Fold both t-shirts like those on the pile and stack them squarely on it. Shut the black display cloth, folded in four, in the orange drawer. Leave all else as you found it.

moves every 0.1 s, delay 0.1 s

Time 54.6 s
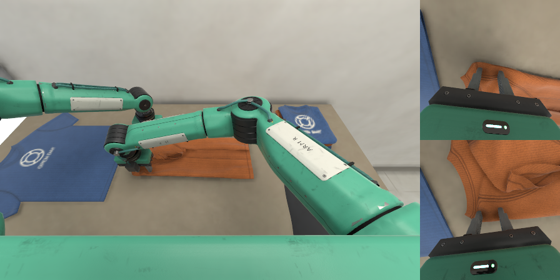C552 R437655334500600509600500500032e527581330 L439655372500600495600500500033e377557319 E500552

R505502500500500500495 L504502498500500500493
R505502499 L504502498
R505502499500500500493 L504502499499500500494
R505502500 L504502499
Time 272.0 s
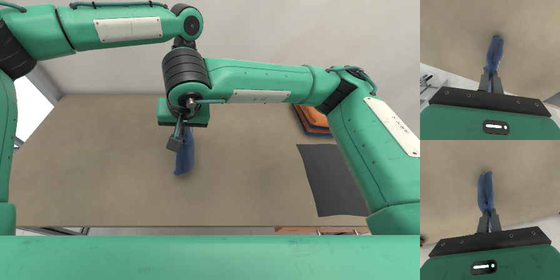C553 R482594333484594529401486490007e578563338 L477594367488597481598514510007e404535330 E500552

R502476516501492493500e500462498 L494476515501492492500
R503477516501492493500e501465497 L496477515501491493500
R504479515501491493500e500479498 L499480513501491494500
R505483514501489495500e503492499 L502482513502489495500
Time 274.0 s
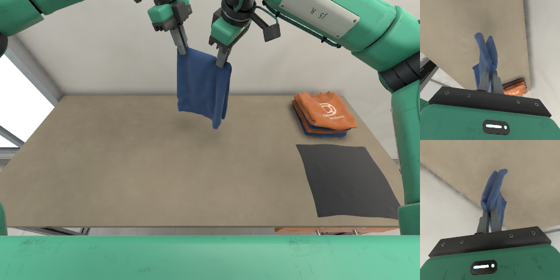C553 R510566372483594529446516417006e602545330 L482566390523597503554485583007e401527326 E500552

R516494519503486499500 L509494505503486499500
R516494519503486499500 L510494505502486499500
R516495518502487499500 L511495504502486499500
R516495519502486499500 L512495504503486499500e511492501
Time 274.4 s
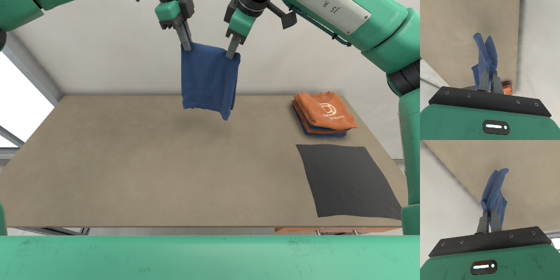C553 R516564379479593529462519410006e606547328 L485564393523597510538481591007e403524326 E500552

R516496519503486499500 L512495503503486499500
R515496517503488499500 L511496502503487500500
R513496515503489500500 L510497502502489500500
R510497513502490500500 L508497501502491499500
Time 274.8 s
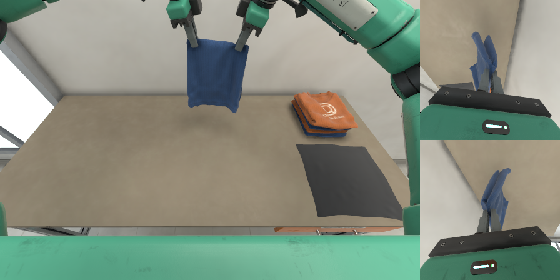C553 R523563388475593527481523405006e609548327 L490563395522596518519478596007e406521326 E500552

R509498511502492499500 L507498501502492499500
R506498508501494499500 L506499500501493500500
R505498506501495499500 L505499500501494500500
R504499505501496500500 L504499499501496500500
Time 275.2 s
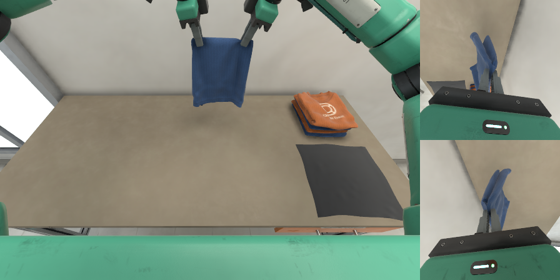C553 R528562394472592526495525403006e609549327 L494562396519595523505475597007e409519326 E500552

R503499504501497500500 L503499499501497499500
R502499502501498500500
L500499499500499500500
hold
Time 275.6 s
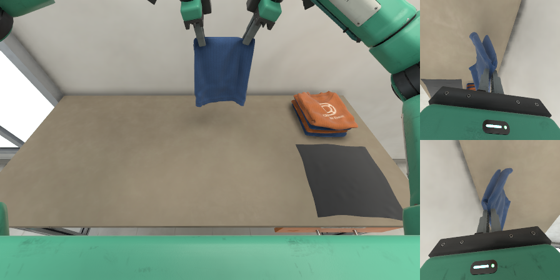C553 R529562396470592525499526404006e609549327 L495562396519595525501474597007e410519326 E500552

hold
hold
hold
hold
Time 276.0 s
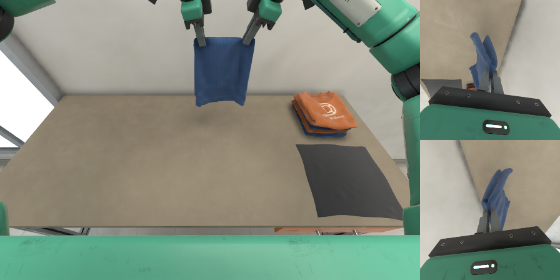C553 R529562396470592526499527404006e609549327 L495562396518595525500474597007e411519326 E500552

R500498498
hold
hold
hold
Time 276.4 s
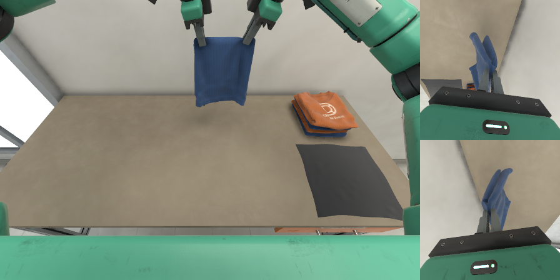C553 R529562396470592526499527404006e610549326 L495562396519595525500474597007e411519326 E500552

hold
hold
hold
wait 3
B500497500
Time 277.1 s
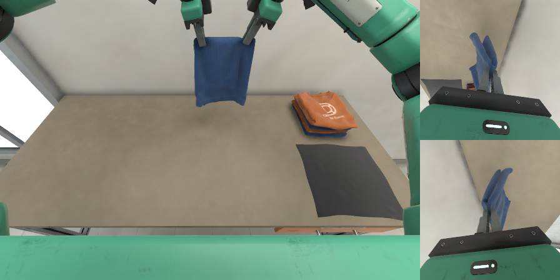C553 R529562396470592526499527404006e610549326 L495562396519595525500474597007e411519326 E500552

B501491500
B502482500
B504473499
R504500499 L504499499 B505464499
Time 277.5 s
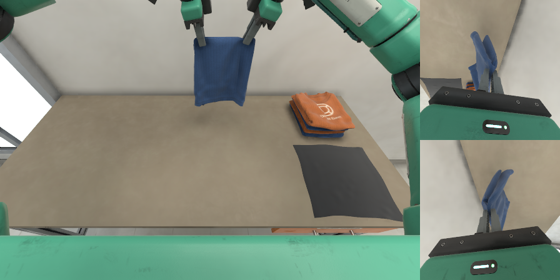C553 R529562396471592526499527404006e609549326 L496562396519595525500474597007e410519326 E500552

B505457499
B506450500
B507444500
B507439500
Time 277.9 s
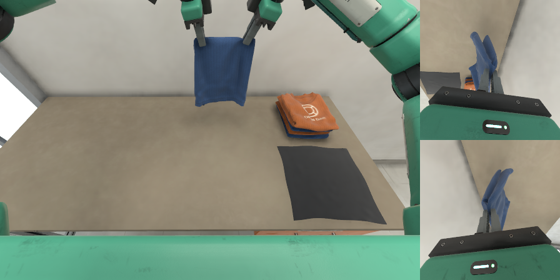C553 R529562396471592526499527404006e607549326 L495562396519595525500474597007e408519326 E500552

B508434499
B508431499
B509428499
B509428499
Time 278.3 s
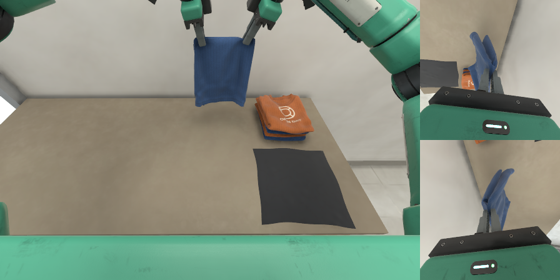C553 R529562396470592526499527404006e606549326 L495562396519595525500475597007e407519326 E500552

B509428499
B508429499
B508431499
B508434499
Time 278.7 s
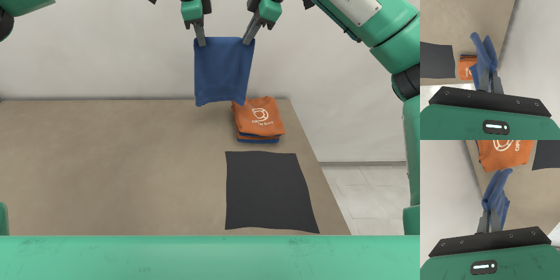C553 R529562396470592526499526404006e609549326 L495562396518595525500475597007e410519326 E500552

B508438499
B507445499
B506452499
B505459500
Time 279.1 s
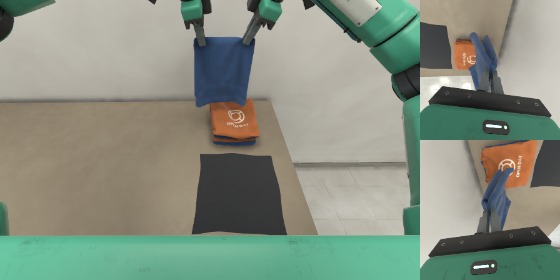C553 R529562396470592526499527404006e609549326 L495562396518595525500474597007e409519326 E500552

B504466500
B503474500
B502483500
B501492500
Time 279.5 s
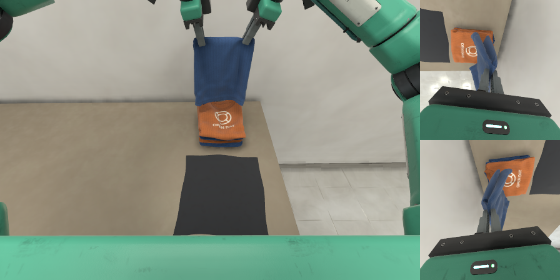C553 R529562396470592526499527404006e608549326 L495562396518595525500474597007e408519326 E500552

hold
hold
hold
hold
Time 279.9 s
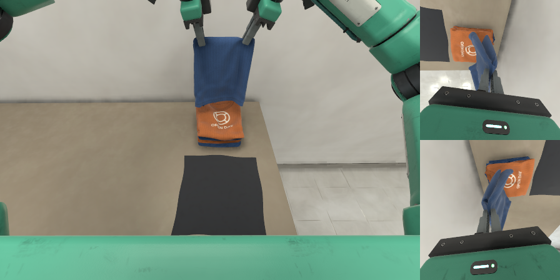C553 R529562396470592526499527404006e610549327 L495562396519595525500474597007e411519326 E500552

hold
hold
hold
hold
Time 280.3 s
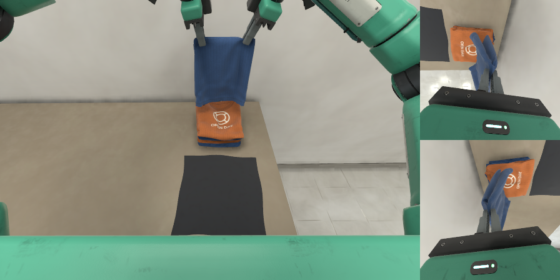C553 R529562396470592526499527404006e609549326 L495562396518595525500474597007e410519326 E500552

hold
hold
hold
hold
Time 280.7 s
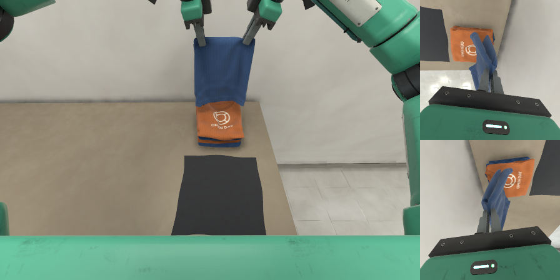C553 R529562396470592526499527404006e610549326 L495562396518595525500474597007e410519326 E500552

hold
R499499501501500500500 L499499501501500500500
R499499505502500500500 L499499505502500500500
R499499509503500500500 L499499509504500500500
R499499513505500500500 L499499512505499500500
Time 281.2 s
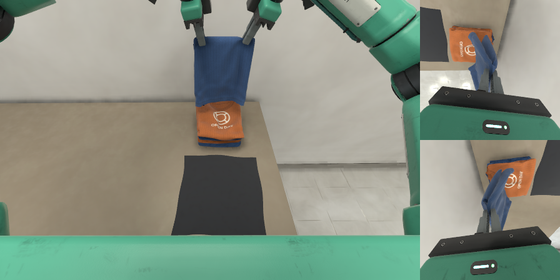C553 R529562397470592527499528404006e609549327 L495562397518595526501473596007e411519326 E500552

R498499517507499500500 L498500516506499500500
R498500520508499500500 L498500520508500500500
R498501523508500500500 L498500522509500499500
R498501524509500500500 L498501523509499499500e505504503
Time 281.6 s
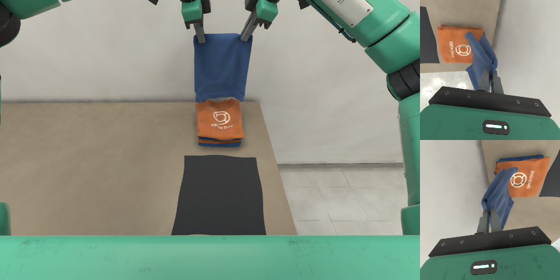C553 R529562404470589534500536407006e608549328 L495562404518592534500465594007e412520327 E500552

R498501523510500499500 L498502523510499500500e505504503
R499502522510500499500 L498502523510500500500e505505504
R499503522509500500500 L499503522509500500500e506508505
R500505523508500500500 L499505522509500500500e506509505
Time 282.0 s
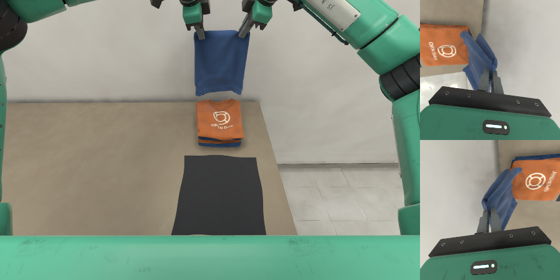C553 R528564414471584545501547412006e605551329 L494563414519587546500453588007e413521328 E500552

R500509522508500500500 L499509522509500500500e507510506
R499512521509500500500 L499512521509500500500e506511506
R499514516508500500500 L500514516507499500500e504513505
R499514511506500500500 L499516511506499499500e503511505
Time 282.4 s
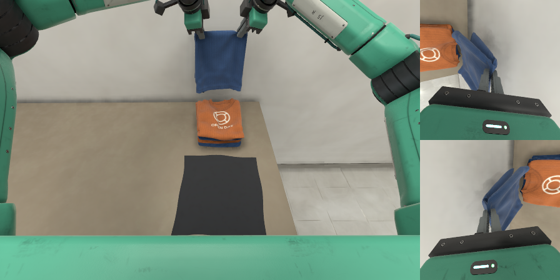C553 R528567424471579554501557418006e604554330 L494567424519581556500443582007e415524329 E500552

R500516505504500501500 L499517505504500500500
R500518501 L499517502
R500516500 L500516500
R500514500 L500514499
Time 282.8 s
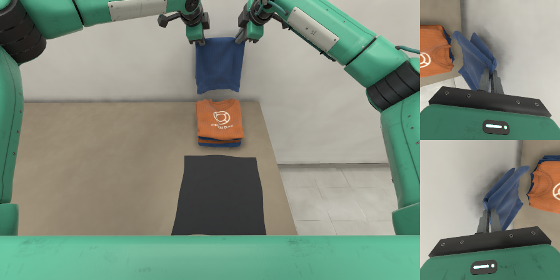C553 R528574428470575559500562421006e605558329 L494575428518577561499439579007e415528331 E500552

R499510499 L499510499
R499507498 L499506498
L500503498
hold
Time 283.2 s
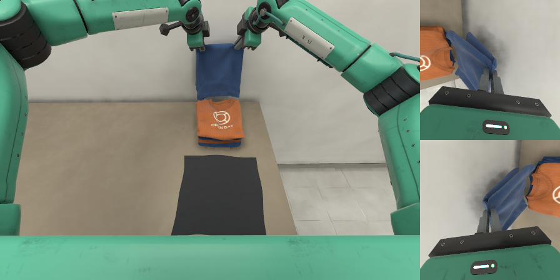C553 R528580428470575559500562421006e605561329 L494580428518578560499439579007e414530331 E500552

R500499499
R500499499 L499498499
hold
hold
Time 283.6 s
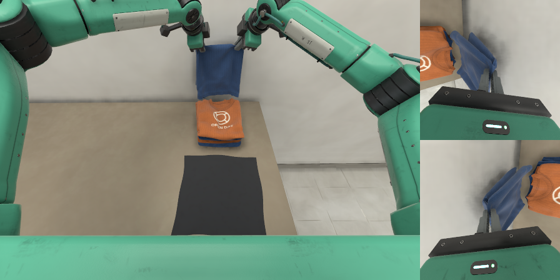C553 R528580428470575559500562421006e605561329 L494580428518578560500439579007e415530332 E500552

hold
hold
hold
hold
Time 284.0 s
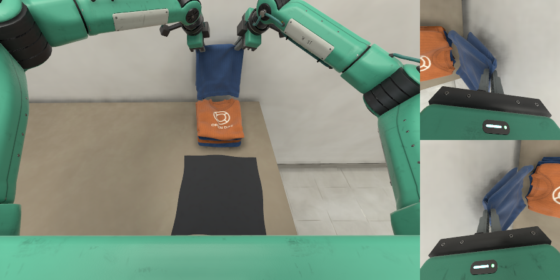C553 R528580428470575559500562421006e605561329 L494580428518578560500439579007e414530332 E500552

hold
hold
hold
hold
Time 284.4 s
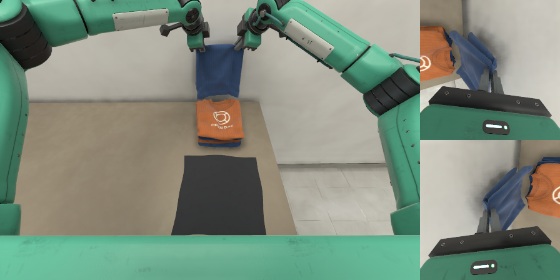C553 R528580428470575559500562421006e605561329 L494580428518578560499439579007e414530332 E500552

hold
hold
R500501497 L499501497
R500503495 L499503495
R500504494 L499504494
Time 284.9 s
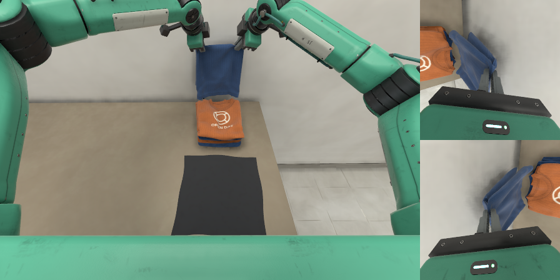C553 R528580428470575559500562421006e605561329 L494580428518578560499439579007e414530332 E500552

R499504494500500499500 L499504494501500499500
R499504493 L499504493
R499504491 L498505491
R500502489 L499503489
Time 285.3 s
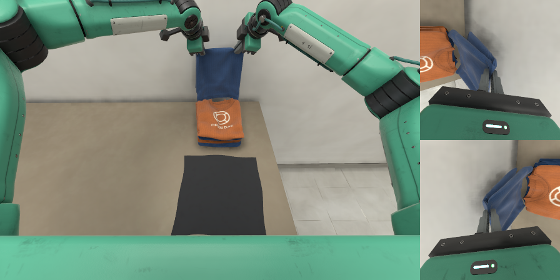C553 R528583426471576559501562421006e607562328 L494582425519577561499438579007e412531331 E500552

R500501486 L500501486e497496498
R500500483 L500500483
R500500480 L499499480501500500500
R500500477501500500500 L499499478
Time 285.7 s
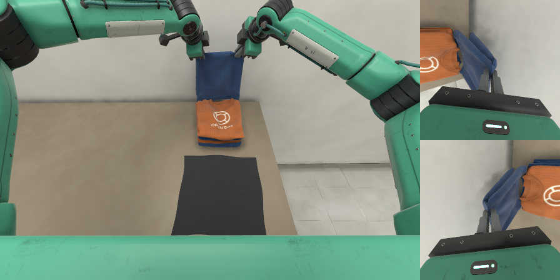C553 R528584421471575559501562421006e610563327 L494584420519577561499438578007e410529330 E500552

R500500476 L499499475501500500500
R500500475 L500500475
R500501475501500500500 L500501475501500500500
R500502476 L500503476e494495496
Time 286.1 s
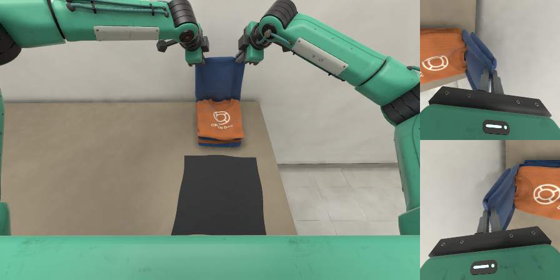C553 R528584411471575560501562422006e616564323 L494584411519576562499437578007e405527328 E500552

R500504476501500500500 L500504476501500500500
R500505476501499500500 L500505476501500500500
R500507477 L500506476501500500500
R499508477501500500500 L499507477501500500500
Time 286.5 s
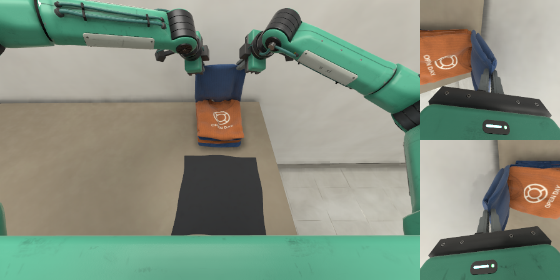C553 R528586402470574561501564423006e621566320 L494586401519575563499436577007e401525326 E500552

R500509477 L499508478501500500500
R500509478501500500500 L500509478502500500500
R500509479501500500500 L500510479e499501500
R500511479502500500500 L500511479501500501500
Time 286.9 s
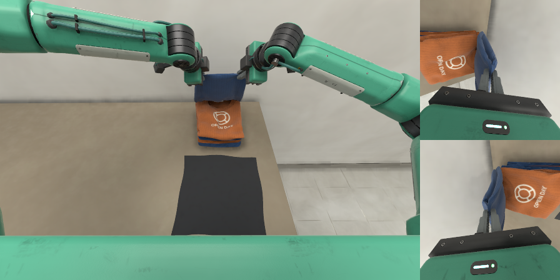C553 R528590393470573562501565424006e625568317 L494590392519574565499434575007e399526325 E500552

R500512479 L499512480501500501500
R500514480501500500500 L500513480501500500500
R499514481501500500500 L500514481501500499500
R499515482 L499516482502500500500
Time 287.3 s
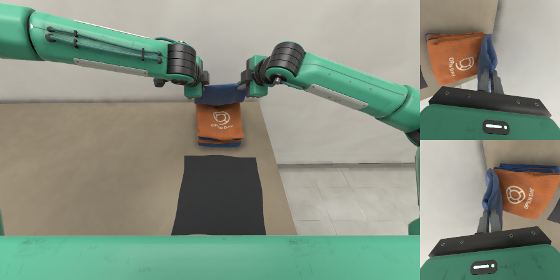C553 R528596384470571563501566425006e628572314 L494595384519573566500433574007e398527325 E500552

R500516483501500500500 L499517482
R500517484502500500500 L500517483501500500500
R500517485 L500517485501500500500e502509504
R500518486502500500500 L499518486502500500500e503510504
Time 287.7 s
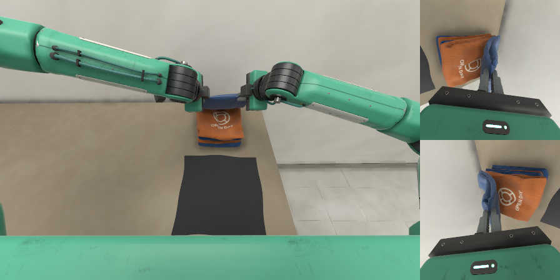C553 R528603378470570565500568427006e631576311 L494603377519572567500432573007e397531326 E500552

R500519487e503507495 L500518487502500500500
R500519487502500499500e503508495 L499519488
R500519488 L499520488502500500500
R499519490501500500500 L500519490
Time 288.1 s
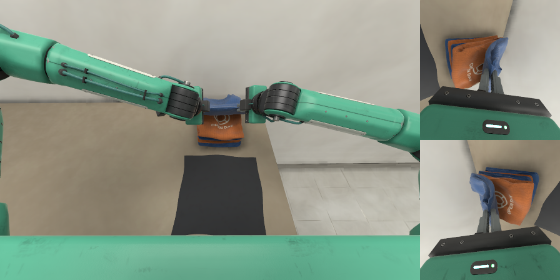C553 R528611372471569566501570428006e632579308 L494610372519570568500430572007e398535328 E500552

R499518492 L500518491
R500516494 L500515493
R500514494 L499514494
R500511495 L499512495
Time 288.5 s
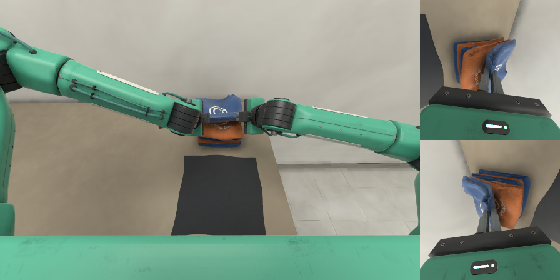C553 R528619369470568567501570429006e633584306 L494618369519569569499429571007e399541330 E500552

R499510496 L499510496501500500500
R500508497 L500507497
R500506498 L500506498
R500505498 L499505498e502502501
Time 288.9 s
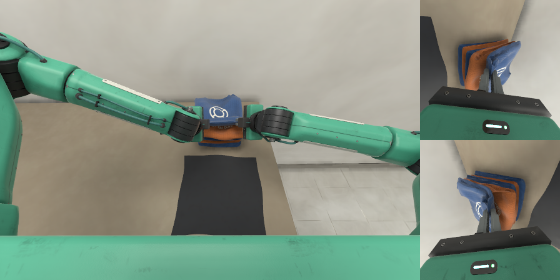C553 R528623368471568567501570429006e633587305 L494623368519569570500429570007e400545331 E500552

R499505498 L499505498
R499503498501500500500
hold
R500499499
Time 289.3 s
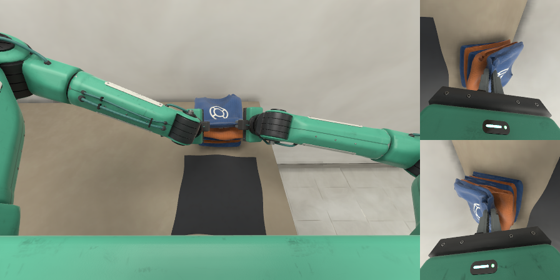C553 R528625367470568567501571429006e633588304 L494625367519569570500429570007e400546331 E500552

hold
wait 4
R500500498 L499501498
R500502497 L500503497
R500505496 L500506496
